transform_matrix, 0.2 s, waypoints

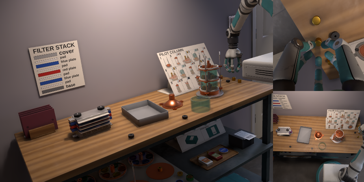R 634 -307 74, -1 0 -100, 97 22 -1, 33, tips 0 -25 147, 23 -8 146, 14 20 147, -14 20 146, -23 -7 147. Base. Camera -537 1117 515, 84 -46 -28, -51 -85 -12
matrix: -0.222 0.975 -0.006 0.634 0.975 0.222 0.001 -0.307 0.002 -0.005 -1.000 0.074; gripper: 0.033; thumb: 0.000 -0.025 0.147; index: 0.023 -0.008 0.146; middle: 0.014 0.020 0.147; ring: -0.014 0.020 0.146; little: -0.023 -0.007 0.147
base: 0.000 0.000 0.000

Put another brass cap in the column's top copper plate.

matrix: -0.222 0.975 -0.003 0.635 0.975 0.222 0.000 -0.307 0.001 -0.003 -1.000 0.043; index: 0.024 -0.008 0.146; middle: 0.015 0.020 0.146; ring: -0.015 0.020 0.146; little: -0.024 -0.008 0.147
